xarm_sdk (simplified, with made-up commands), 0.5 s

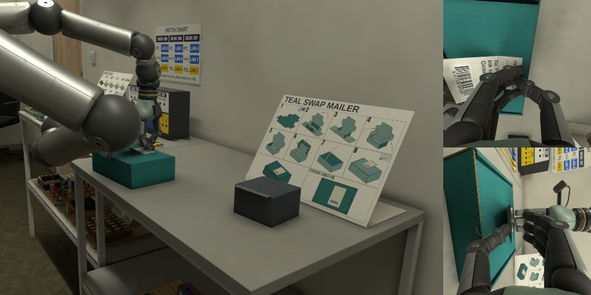R 538 -9 124, 87 41 -27, 27 4 96, 19, tips 0 -19 144, 23 18 147, 0 18 147, -23 18 146. L 640 2 92, -2 0 -100, 100 4 -2, 0, tips 0 4 142, 23 4 143, 0 -7 146, -23 5 143. Base. Camera 19 -1036 367, 65 72 -22, 75 -66 4
right.set_servo_cartesian([538.1, -8.7, 124.1, 105.4, -4.1, 113.8])
right.set_gripper_position(129)
right.move_thumb(0.0, -18.8, 144.3)
right.move_index(23.0, 17.9, 146.7)
right.move_middle(0.0, 18.0, 146.7)
right.move_ring(-23.0, 17.6, 146.2)
left.set_servo_cartesian([640.3, 2.0, 91.9, -178.7, -0.1, 92.2])
left.set_gripper_position(0)
left.move_thumb(0.0, 4.3, 141.7)
left.move_index(23.0, 4.2, 142.6)
left.move_middle(0.0, -7.4, 145.6)
left.move_ring(-23.0, 4.6, 142.6)
base.move(0.0, 0.0, 0.0)

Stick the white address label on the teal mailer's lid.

right.set_servo_cartesian([537.1, -8.5, 124.5, 105.5, -4.3, 113.9])
right.set_gripper_position(132)
right.move_thumb(0.0, -19.6, 144.7)
right.move_index(23.0, 17.6, 146.8)
right.move_middle(0.0, 17.5, 146.8)
right.move_ring(-23.0, 17.7, 146.2)
left.set_servo_cartesian([640.5, 2.7, 83.4, -178.8, -0.2, 92.2])
left.move_thumb(0.0, 9.3, 142.6)
left.move_index(23.0, -2.8, 145.6)
left.move_middle(0.0, -5.4, 146.6)
left.move_ring(-23.0, -2.4, 145.6)
base.move(0.0, -0.1, 0.0)
